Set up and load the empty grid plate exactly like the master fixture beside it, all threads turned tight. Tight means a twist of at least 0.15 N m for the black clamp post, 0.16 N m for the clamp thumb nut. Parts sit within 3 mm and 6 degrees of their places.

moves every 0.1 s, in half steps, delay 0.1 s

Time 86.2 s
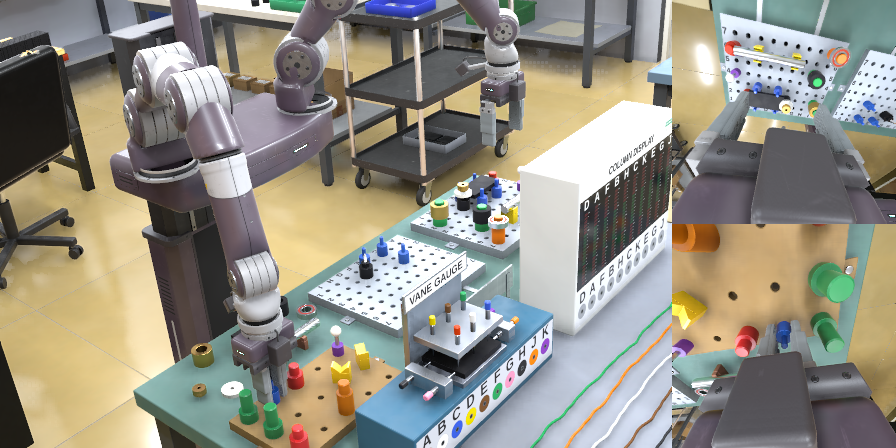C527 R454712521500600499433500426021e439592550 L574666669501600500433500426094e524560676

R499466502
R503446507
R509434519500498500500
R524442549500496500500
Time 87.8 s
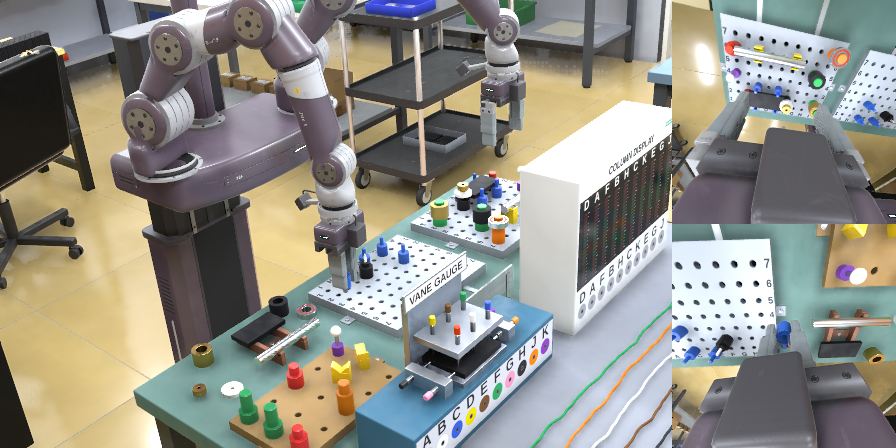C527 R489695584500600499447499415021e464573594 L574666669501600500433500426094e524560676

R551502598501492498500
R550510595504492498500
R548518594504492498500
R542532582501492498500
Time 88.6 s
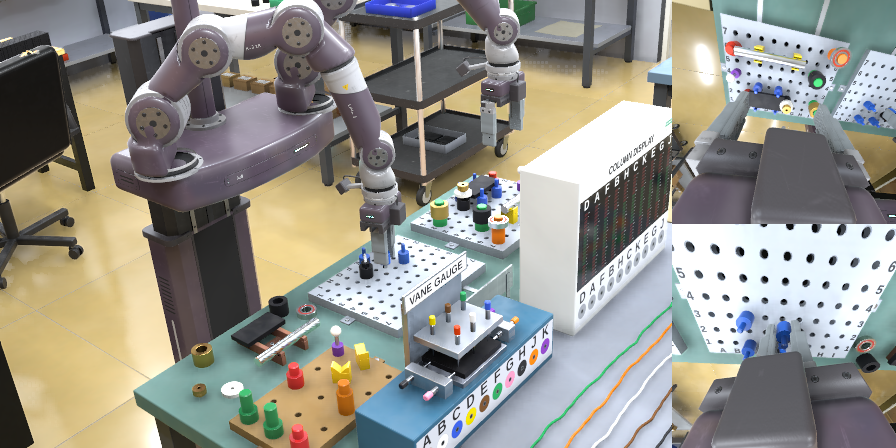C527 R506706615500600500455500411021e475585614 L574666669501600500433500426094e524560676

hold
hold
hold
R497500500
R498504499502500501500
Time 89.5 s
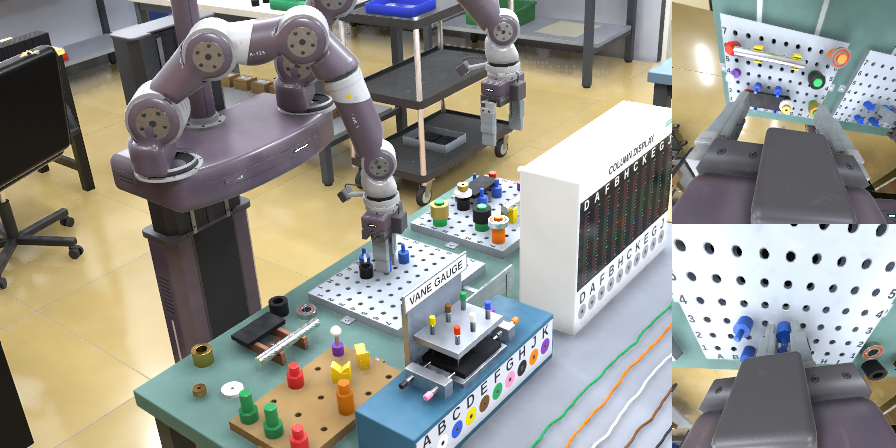C527 R506709615500600501455500411021e477588614 L574666669501600500433500426094e524560676

R497508500
R497510500
R497510500
R497510500
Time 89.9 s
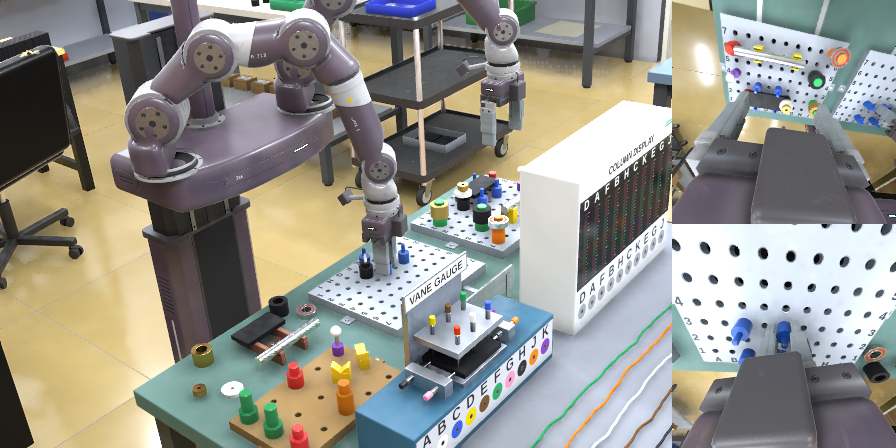C527 R506711615500600500455500411021e477590614 L574666669501600500433500426094e524560676

R497506500
R497502500
R497498500502500501511
hold
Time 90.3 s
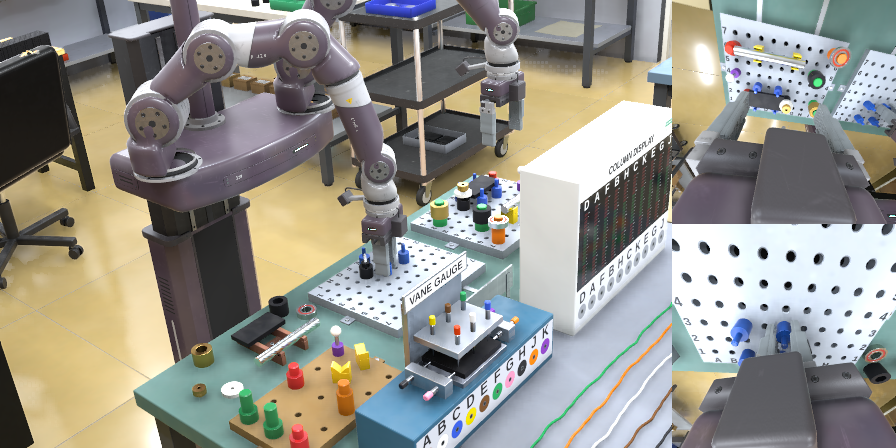C527 R506711615500600501455500411032e477590614 L574666669501600500433500426094e524560676

R497498500500500500500
hold
hold
hold
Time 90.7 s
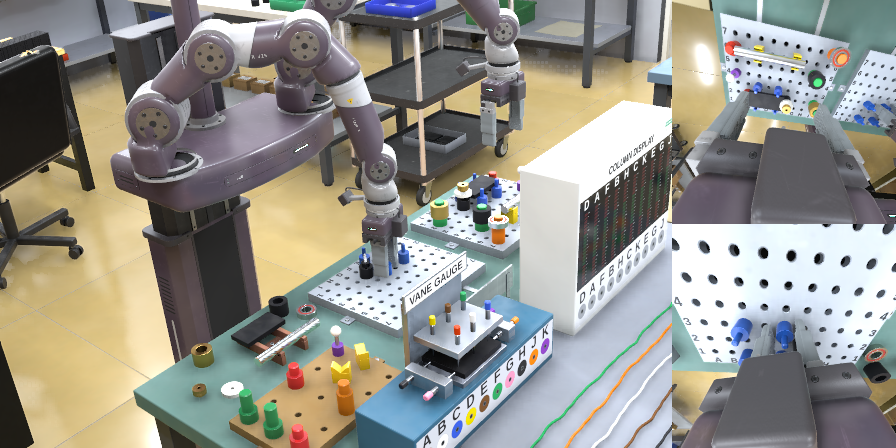C527 R506711615500600501455500411032e477590614 L574666669501600500433500426094e524560676

hold
R498482499
R497464498
R491446489
R484436474500502500500
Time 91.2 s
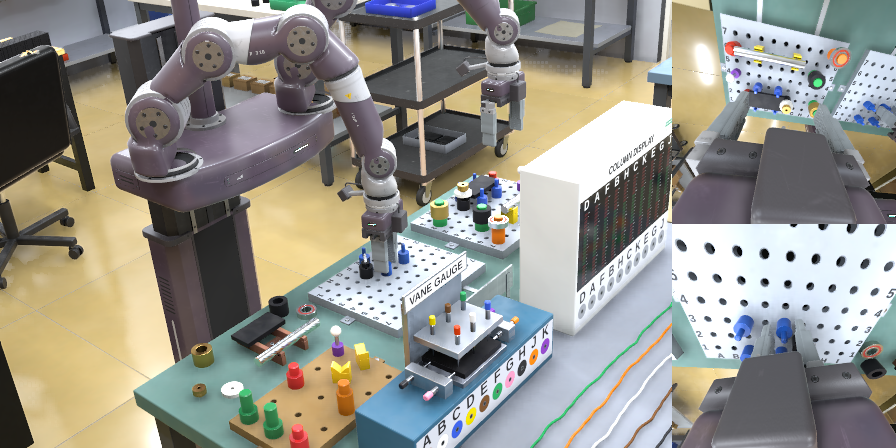C527 R506706614500600501455500411032e474584613 L574666669501600500433500426094e524560676

R470446446500506500500
R458464421500508500500
R454480410499508502500
R452490406499508502500
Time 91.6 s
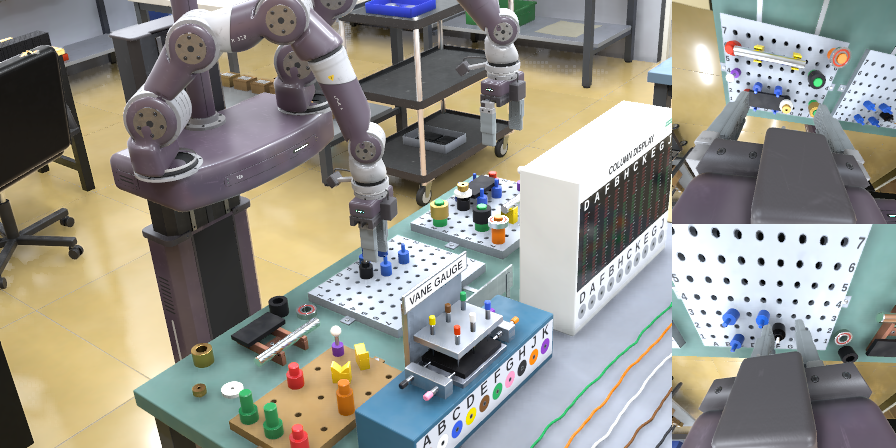C527 R499696601500600501451501413032e468575603 L574666669501600500433500426094e524560676

R450498408497508500500
R449500407497508500500
R450498408498508499500
R450498405500510500500
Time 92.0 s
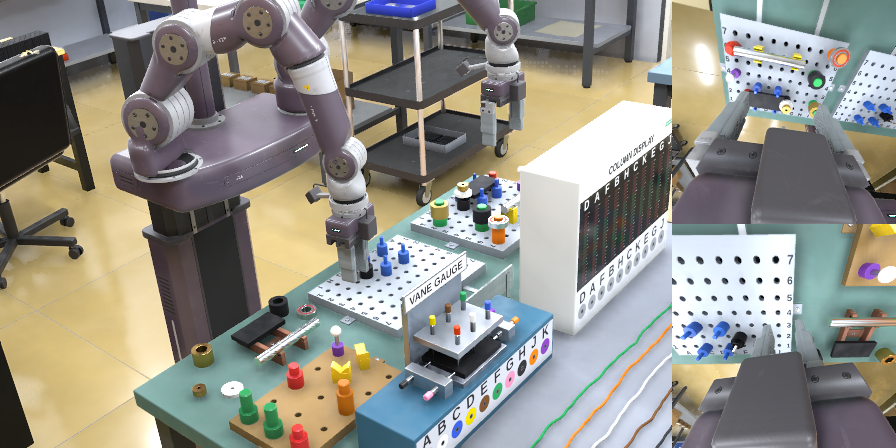C527 R489695581500600500446500416032e462573589 L574666669501600500433500426094e524560676

R450500405499510502500
R452500406497508500500
R452500406497508500500
R450500408497510500500
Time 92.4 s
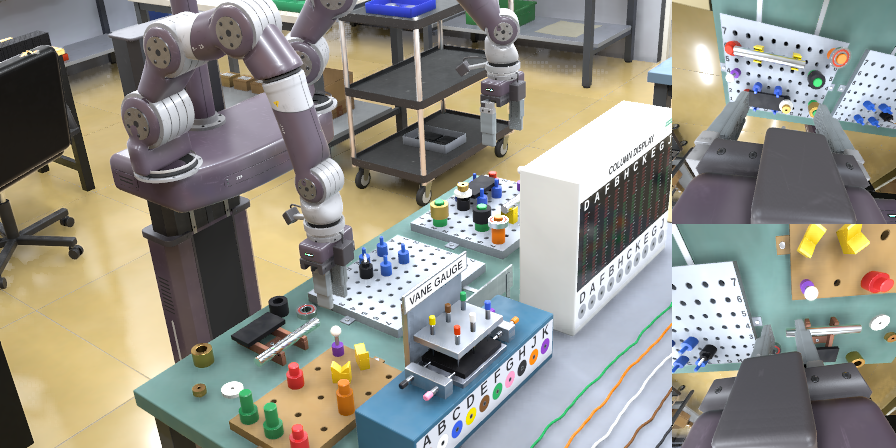C527 R478695560501600500440501420032e454574575 L574666669501600500433500426094e524560676

R452500406497508500500
R452500406497508500500
R456506414497508500500
R461512428499506502500
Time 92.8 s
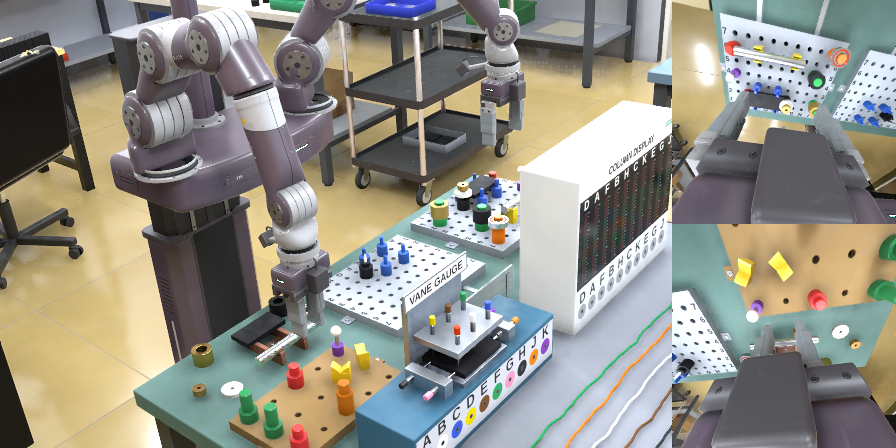C527 R468695540501600500435500424032e446576563 L574666669501600500433500426094e524560676

R475518453497504500500
R487522476
R494514491500502500500
hold
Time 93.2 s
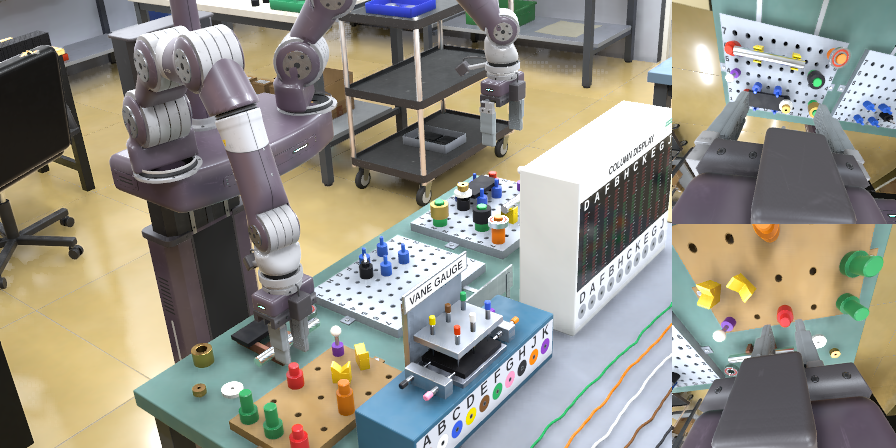C527 R463699531500600499433500426032e444581559 L574665669501600500433500426094e524560676

hold
R499516502
R499532502
R499532502
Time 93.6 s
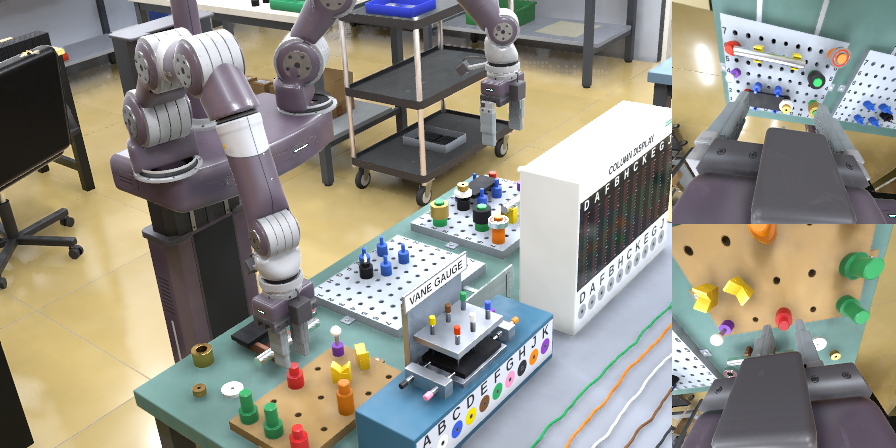C527 R463702531500600500433500426032e445584557 L574665669501600500433500426094e524560676

R497526500
R497514500
R497502500498500499500
hold
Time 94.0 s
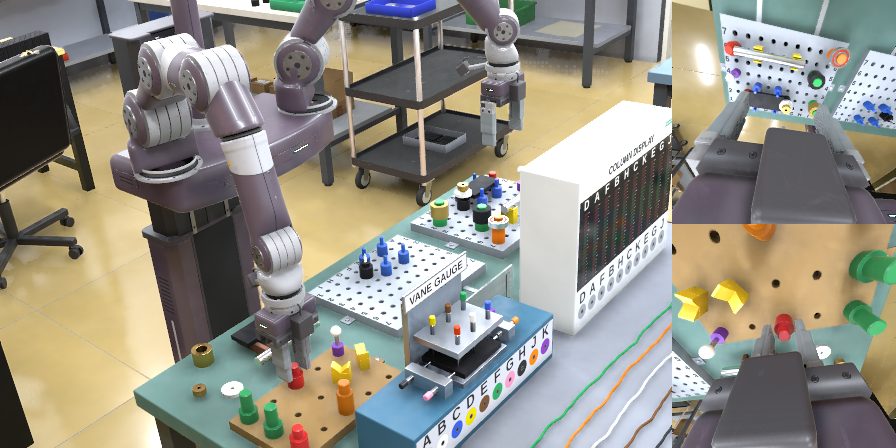C527 R463707531500600500433500426032e446587556 L574666669501600500433500426094e524560676

R499498502500500500468
hold
hold
hold
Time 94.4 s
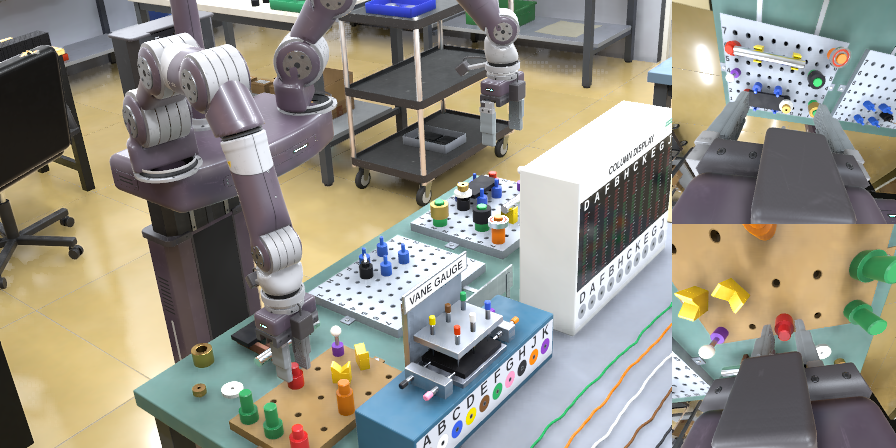C527 R463707531500600499433500426026e446587556 L574666669501600500433500426094e524560676

hold
hold
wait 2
R497482500
R500466503
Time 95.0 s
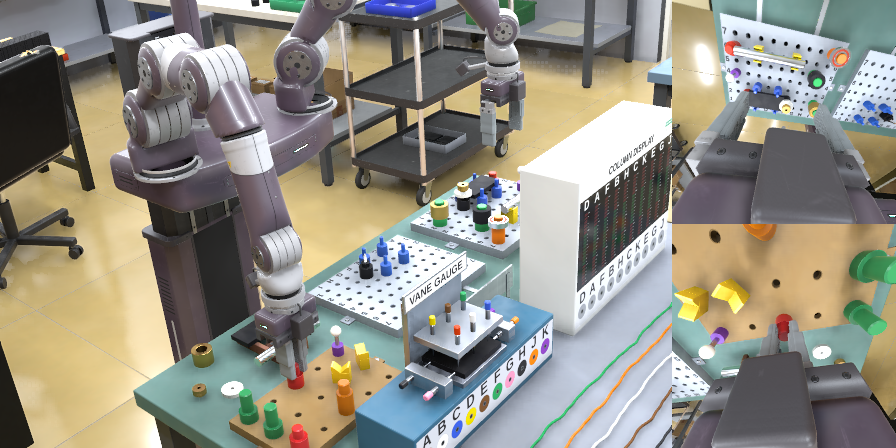C527 R463706531500600499433500426016e445585557 L574666669501600500433500426094e524560676

R507452515
R512444531
R525446557
R536458580500500500500
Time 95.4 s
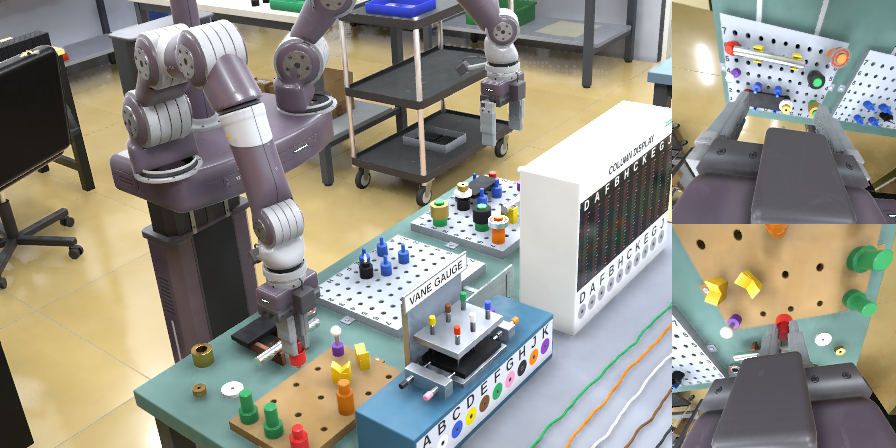C527 R467695538500600499433499426016e446575564 L574665669501600500433501426094e524560676

R541472591
R543482595
R545490596
R543496595
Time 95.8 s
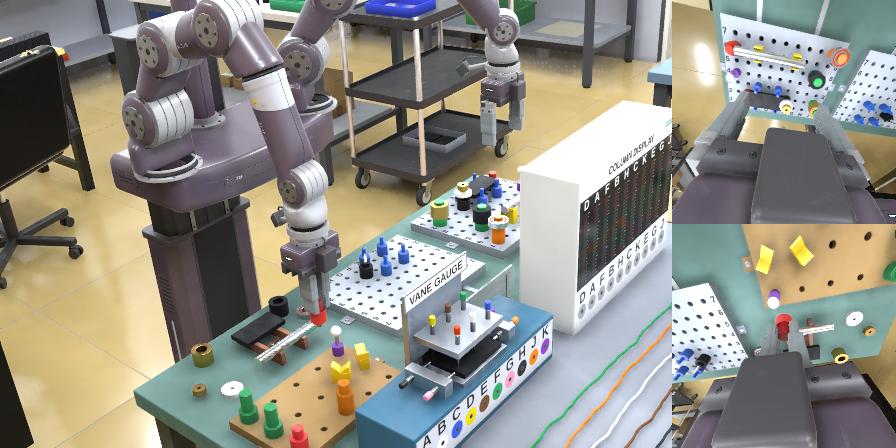C527 R477690558500600498433499426016e453570578 L574666669501600500433500426094e524560676

R543498595
R545498596
R543500597
R543500597
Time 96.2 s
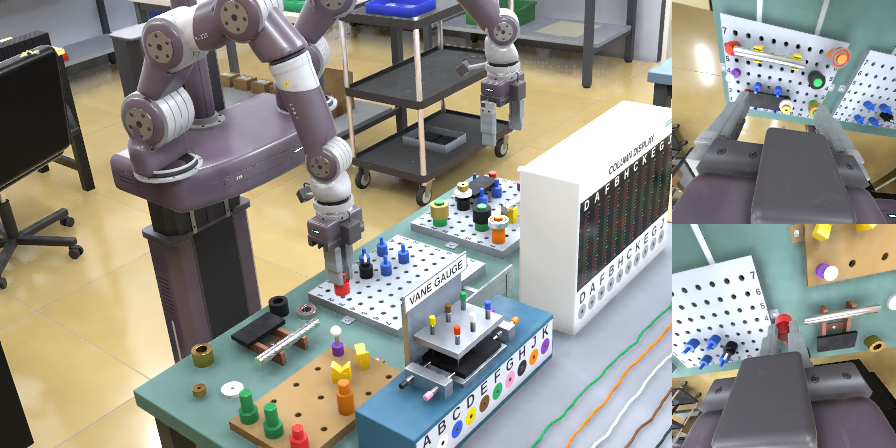C527 R488690579500600498433499426016e460569592 L574666669501600500433500426094e524560676

R543500597
R543500595
R545500596
R545500596
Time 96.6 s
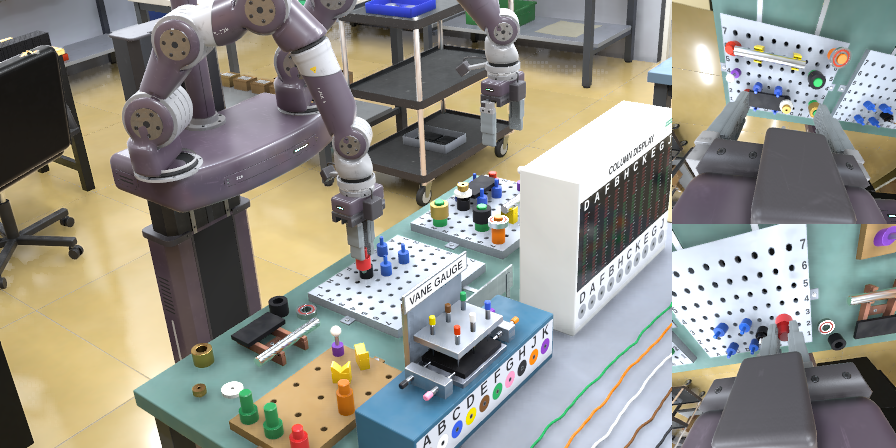C527 R498690601500600499433499426016e465571606 L574666669501600500433500426094e524560676

R545500596
R545504596
R543510595
R542520592
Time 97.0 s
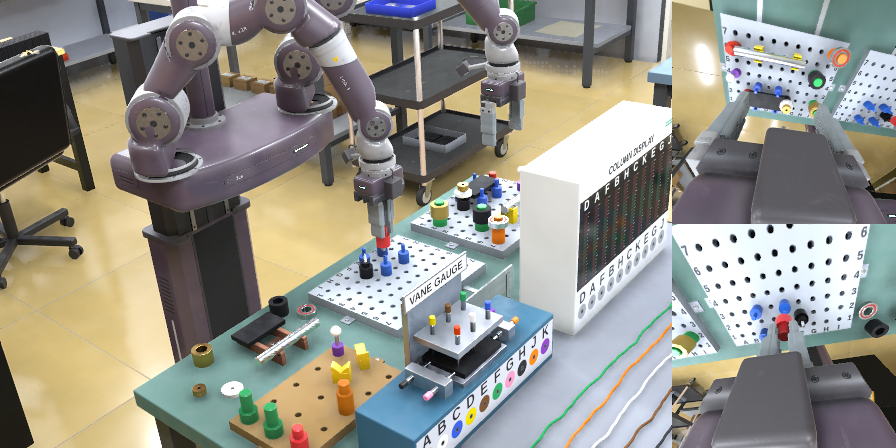C527 R508692622500600499433499426016e470576619 L574666669501600500433500426094e524560676

R537532578
R527542561
R514540535
R505534513
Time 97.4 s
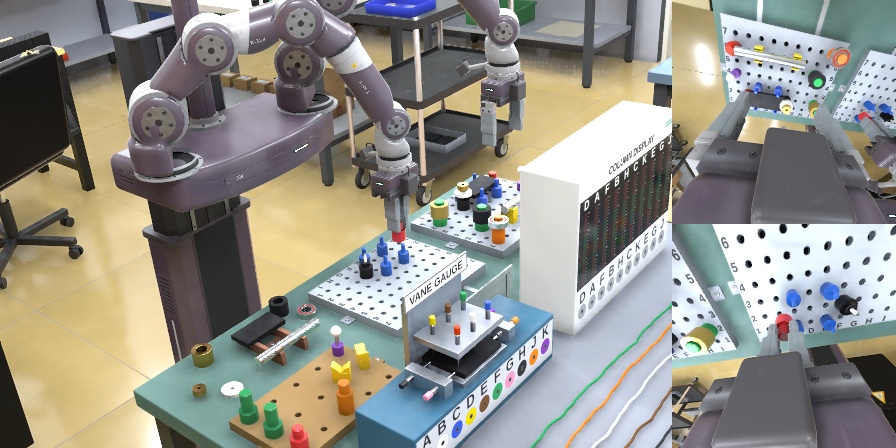C527 R515700635500600499433500426016e475585627 L574666669501600500433500426094e524560676

R498520503
R497504500
hold
hold
R497500500
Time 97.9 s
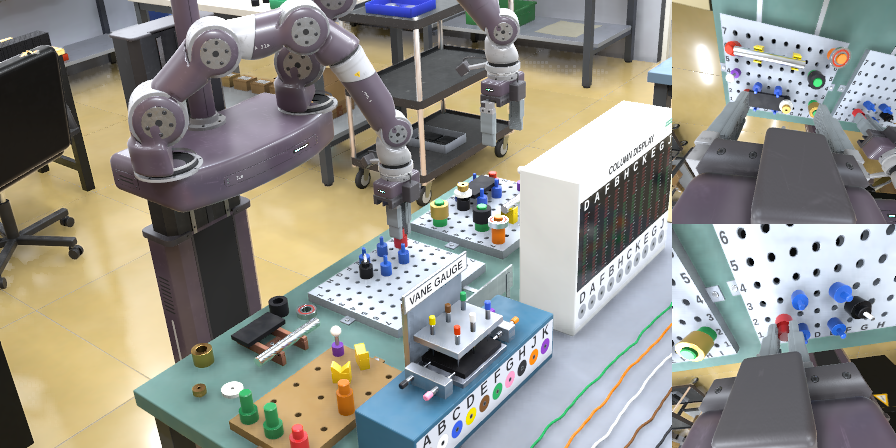C527 R515702635501600500433500426016e475587627 L574666669501600500433500426094e524560676

R497504500
R497506500
R497508500
R497508500
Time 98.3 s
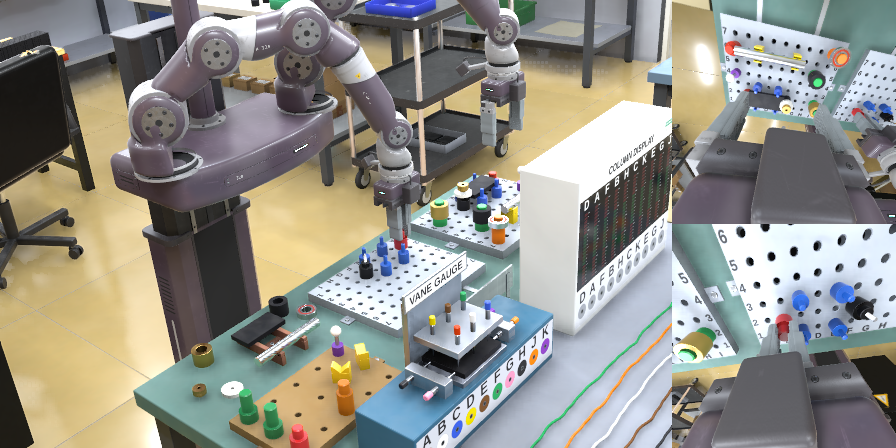C527 R515704636501600500433500426016e476589628 L574666669501600500433500426094e524560676

R498508499
R497508500
R497508500
R497508500
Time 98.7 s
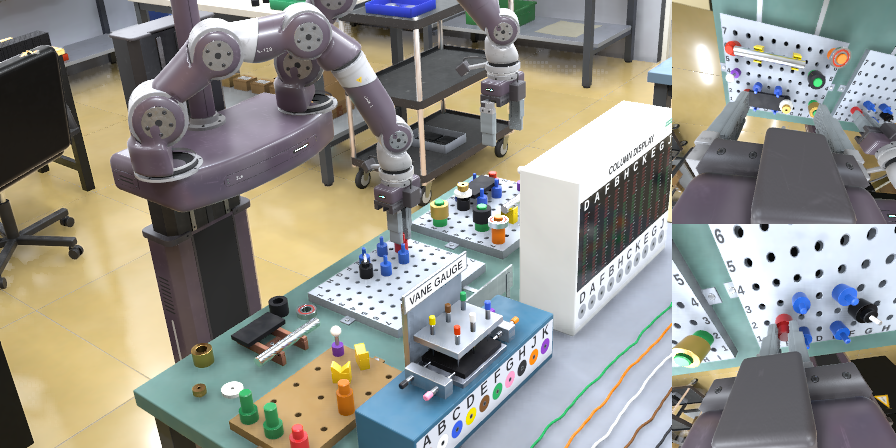C527 R515706636501600500433500426016e476590628 L574666669501600500433500426094e524560676

R497508500
R497508500
R497504500
R497500500500500500511
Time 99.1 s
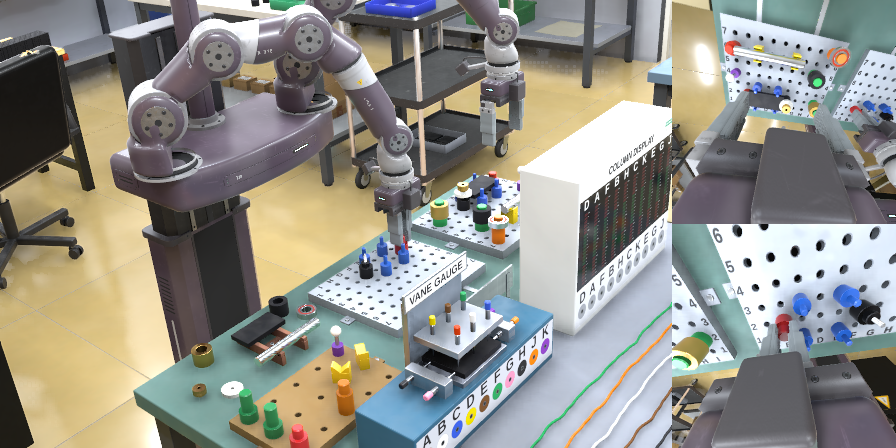C527 R515707636501600500433500426016e477591628 L573665669501600500433500426094e524560676

hold
hold
hold
hold
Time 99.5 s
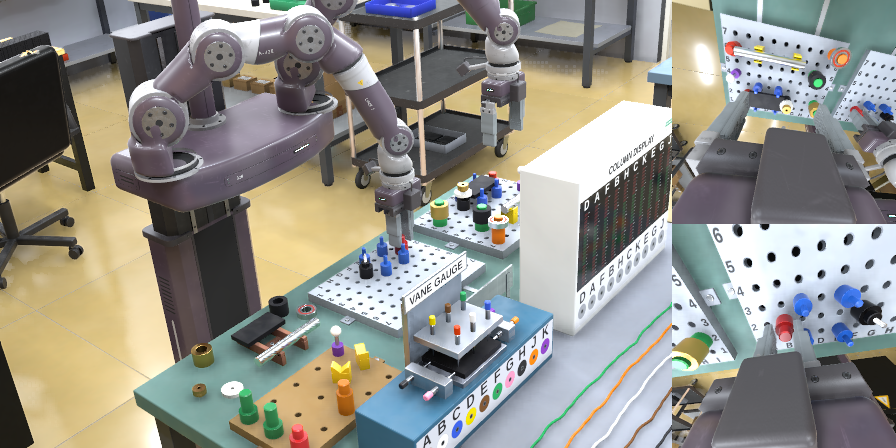C527 R515707636501600500433500426027e477591628 L574666669501600500433500426094e524560676

hold
hold
R498480499
R494462491
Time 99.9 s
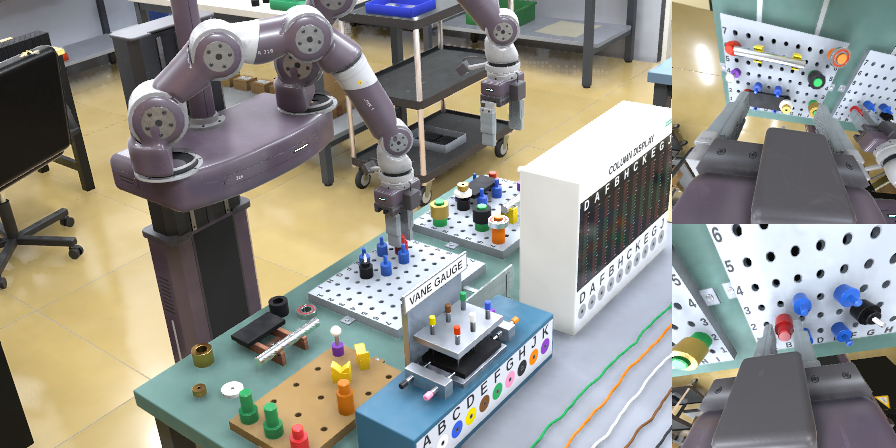C527 R515706636500600500433500426027e476590628 L574666669501600500433500426094e524560676

R486452465
R477452439500500500514
R469464416
R464480403
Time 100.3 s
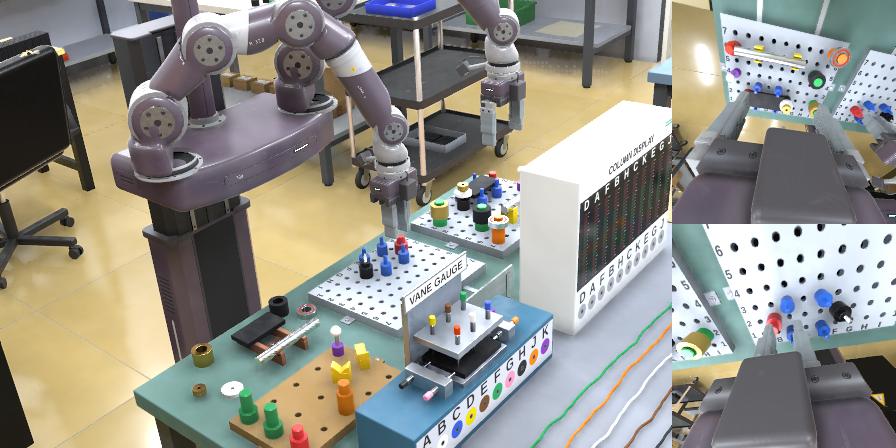C527 R512696626501600500433501426027e472580619 L574666669501600500433500426094e524560676

R465490398
R463494397
R463498397
R461500396
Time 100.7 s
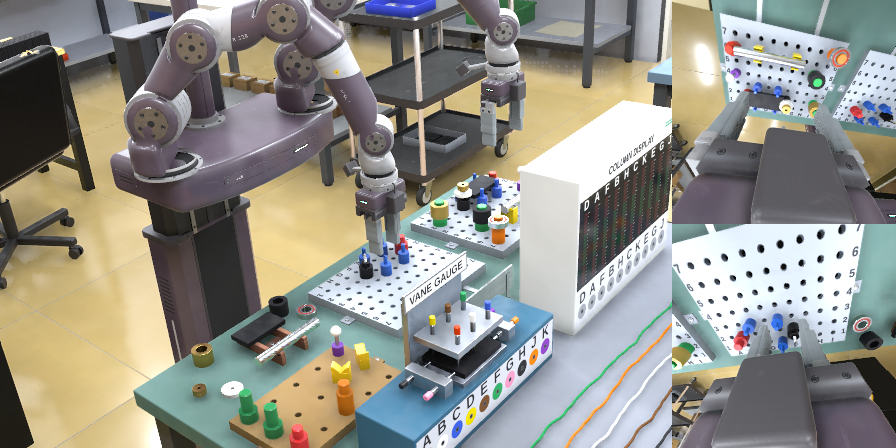C527 R504694604501600500433501426041e469576605 L574666669501600500433500426094e524560676

R462500394
R461500396
R461498396
R463498397
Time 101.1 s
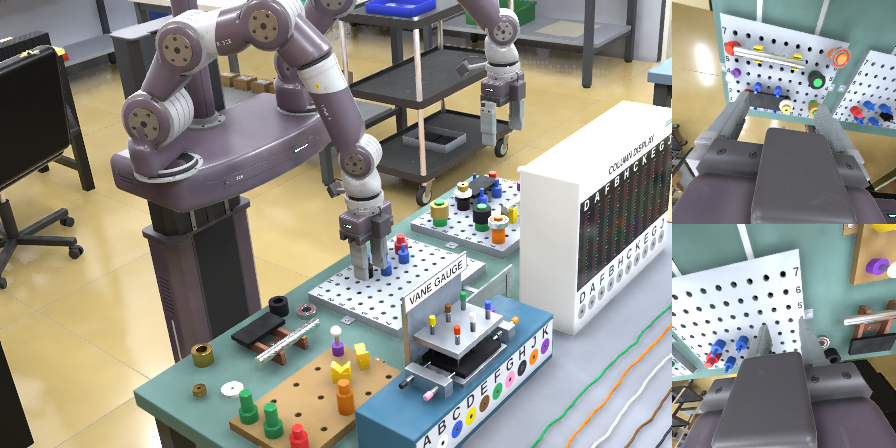C527 R496695581501600500433501426041e464575590 L574666669501600500433500426094e524560676

R464498396
R462500394
R462500394
R464500396
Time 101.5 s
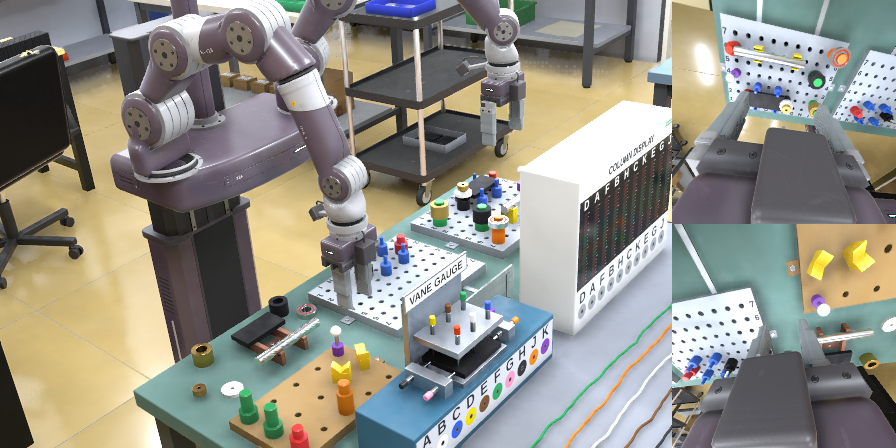C527 R489695558501600500433501426041e458577576 L574666669501600500433500426094e524560676

R462500394
R462500394
R462500394
R464498396
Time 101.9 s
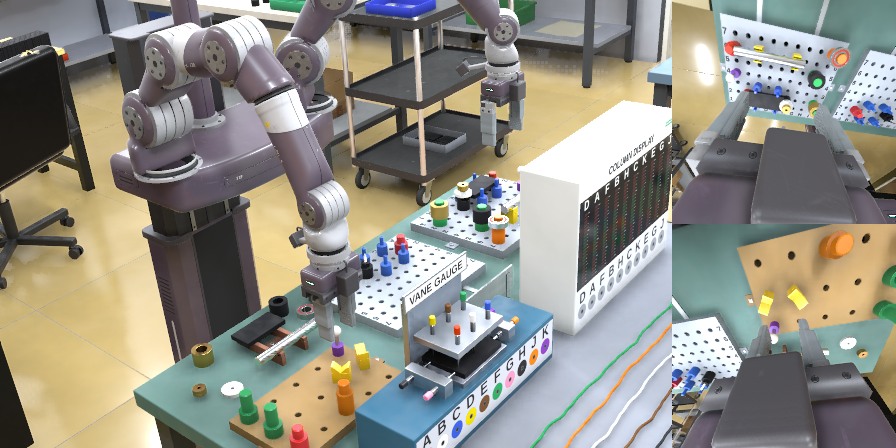C527 R481695535501600500433500426041e451581563 L574666669501600500433500426094e524560676

R463500397
R461502396
R462504394498500499500
R465510398
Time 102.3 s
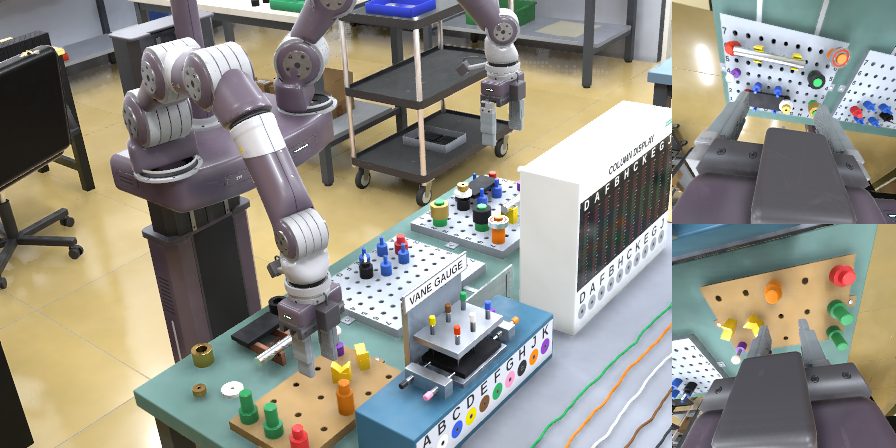C527 R473695512500600500433500426041e445589552 L574666669501600500433500426094e524560676

R468524411
R474534427
R484536454
R492532480
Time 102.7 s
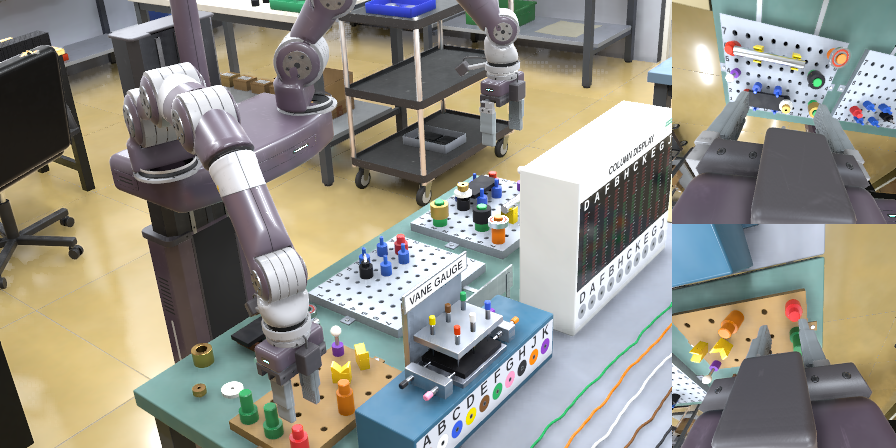C527 R467700494501600500433501426041e441603544 L574665669501600500433500426094e524560676

R496518495
R497506500
hold
hold
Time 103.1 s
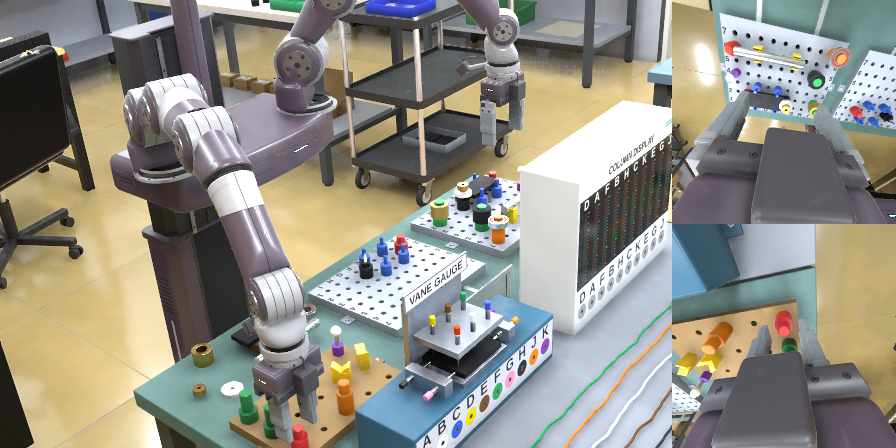C527 R466704492501600499433500426041e441606543 L574665669501600500433500426094e524560676

R502516501
R502530501
R500532500
R499526502
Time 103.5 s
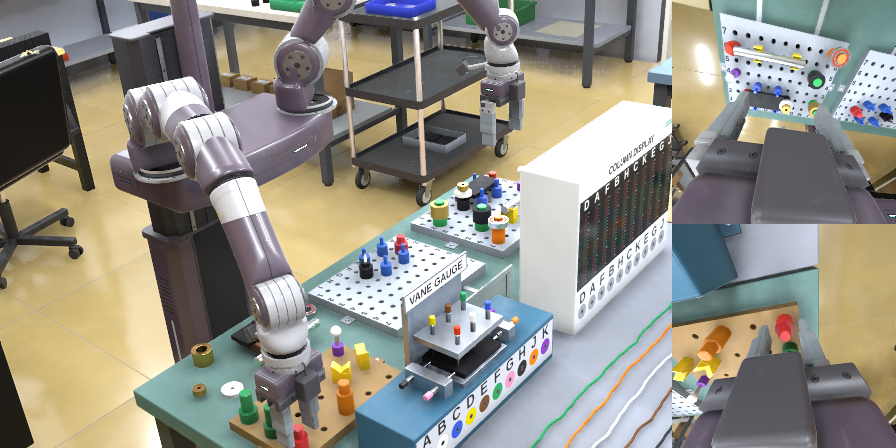C527 R467709492501600499433500426041e442611543 L574666669501600500433500426094e524560676

R498514503
hold
hold
R499498502500500500460
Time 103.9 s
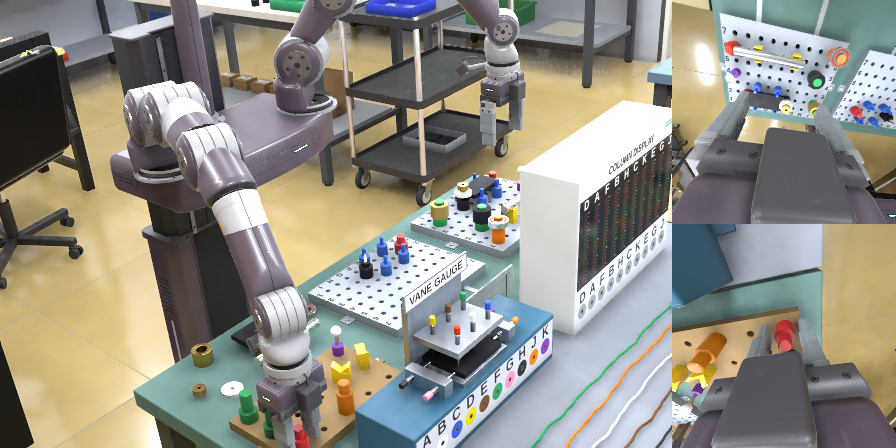C527 R467712492501600499433500426041e442612543 L574665669501600500433500426094e524560676

hold
hold
hold
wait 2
R499482502
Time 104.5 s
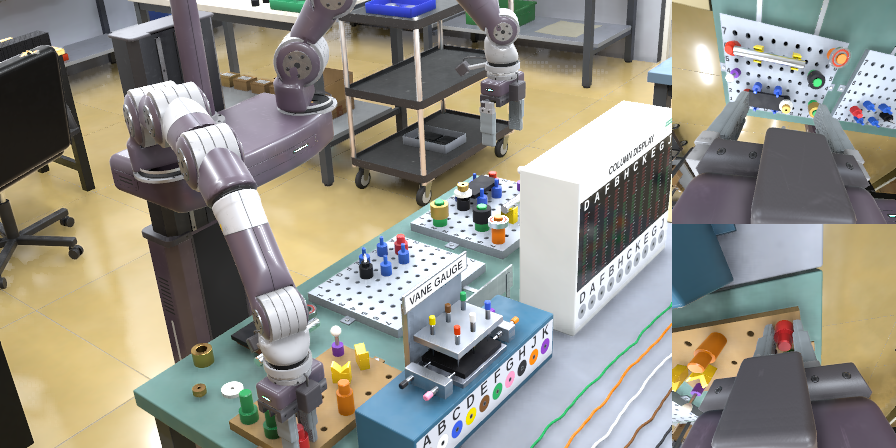C527 R467712492501600499433500426027e442612543 L574665669501600500433500426094e524560676

R500466503
R505450513
R512440528
R526440553
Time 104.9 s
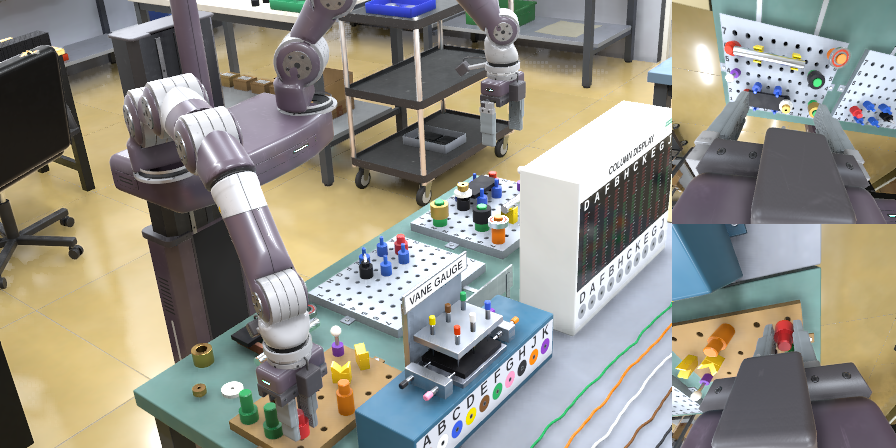C527 R469702495501600499433500426027e442602545 L574665669501600500433501426094e524560676

R538448574
R545462584
R551474590
R550484592
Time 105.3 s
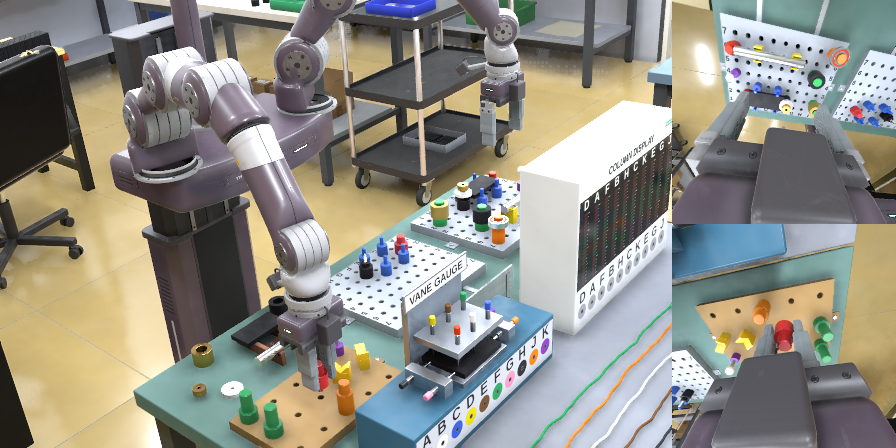C527 R479694513501600498433499426027e448588555 L574666669501600500433500426094e524560676

R550490592
R550494595503500500500
R550496592
R551498593
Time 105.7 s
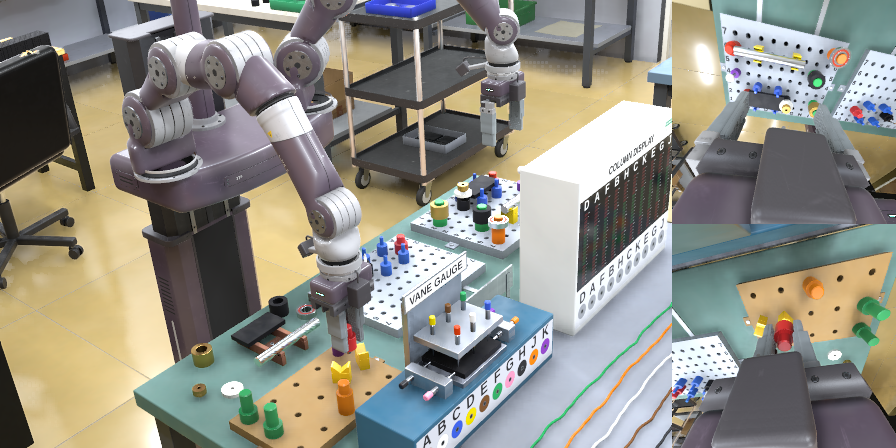C527 R490692533500600499433500426027e456583566 L574666669501600500433500426094e524560676

R551498593e541486546 Le501504498
R551498593
R551500593
R550498595
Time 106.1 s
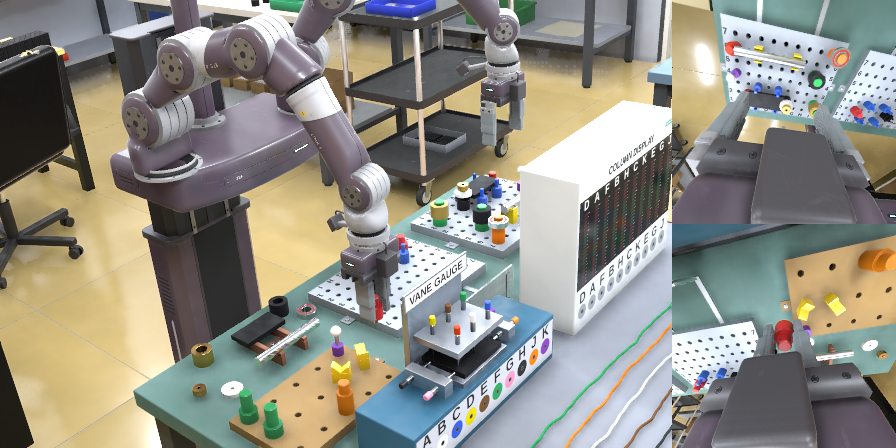C527 R502692553501600499433500426027e464581577 L574666669501600500433501426094e524560676

R548498594
R550498592
R550498592
R551498593
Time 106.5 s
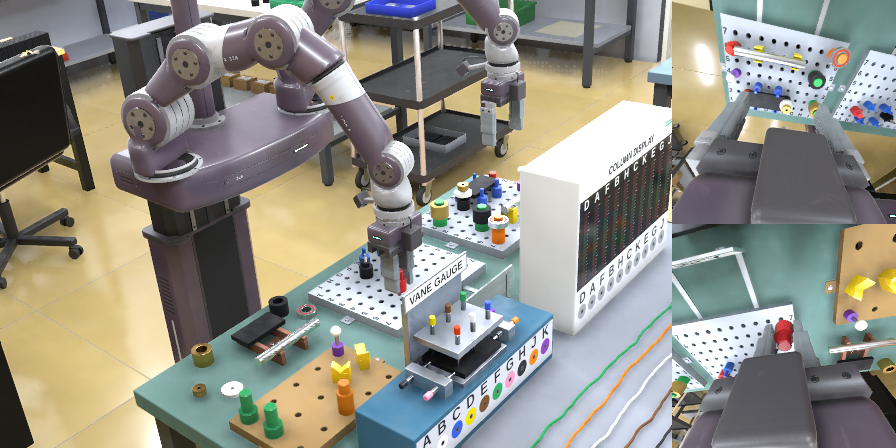C527 R513692574500600499433500426027e471581589 L574666669501600500433500426094e524560676

R551498593
R551500590
R551502593
R550502592
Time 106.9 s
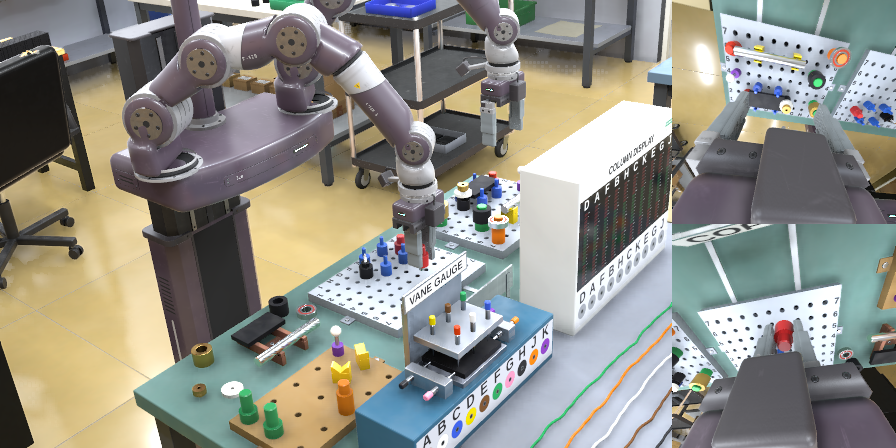C527 R525693594501600500433500426027e477585602 L574666669501600500433500426094e524560676

R550508592
R551516590
R547526585
R538538571
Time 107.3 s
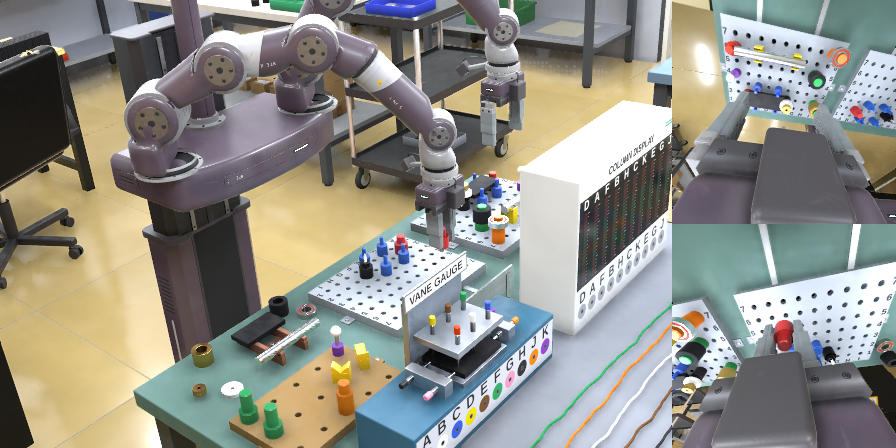C527 R536696614500600500433500426027e482595613 L574666669501600500433500426094e524560676

R529548555502500497500
R517546532
R505534511
R499518502
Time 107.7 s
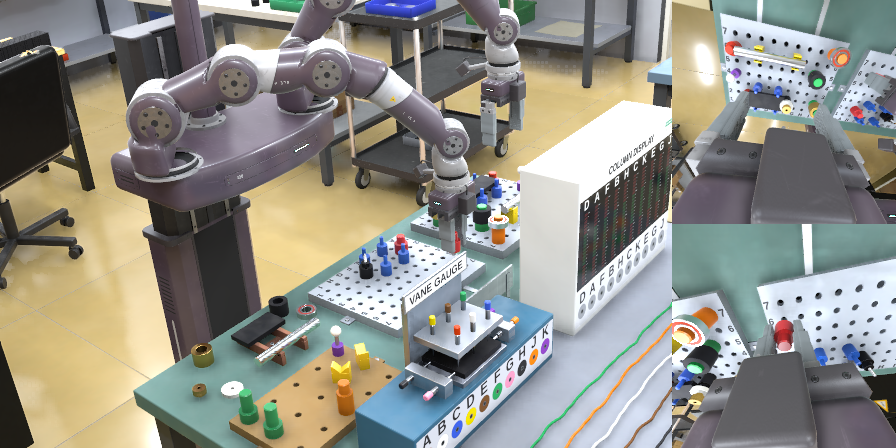C527 R541706621501600501433501426027e485606618 L574666669501600500433500426094e524560676

R497504500
hold
hold
hold
hold
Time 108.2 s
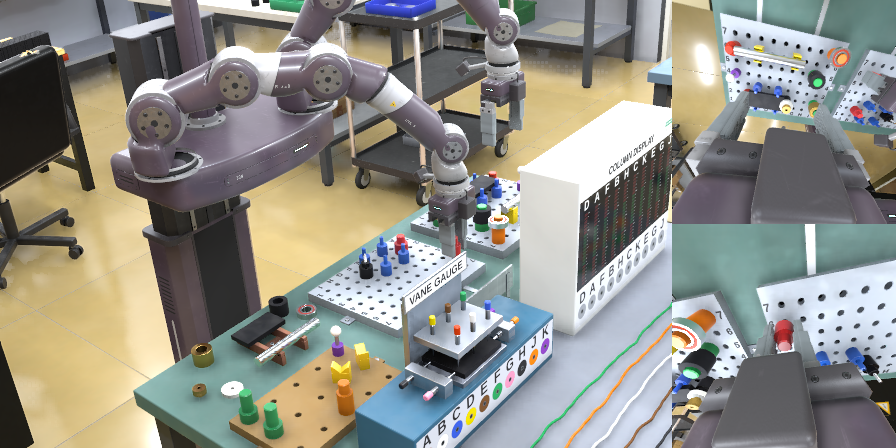C527 R541707622502600501433502426027e485607618 L574666669501600500433500426094e524560676

hold
hold
R496496499
hold
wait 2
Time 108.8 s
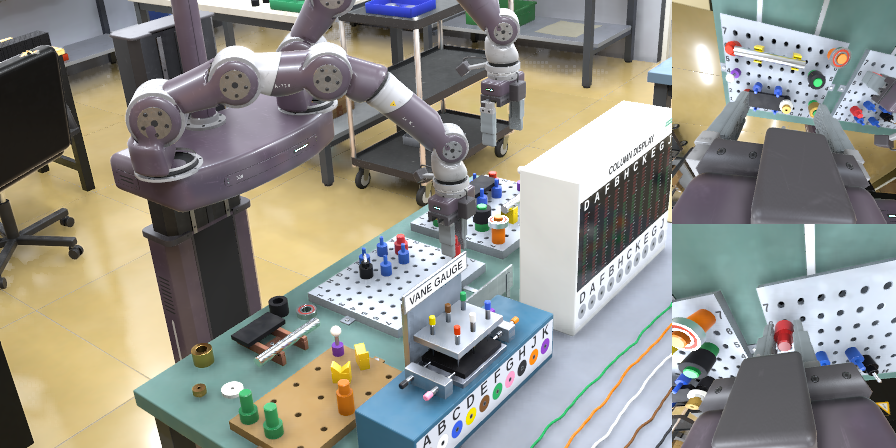C527 R541707622502600501433502426027e485606618 L574666669501600500433500426094e524560676

R498500499
R498506499
R498508499
R498508499
R496506499
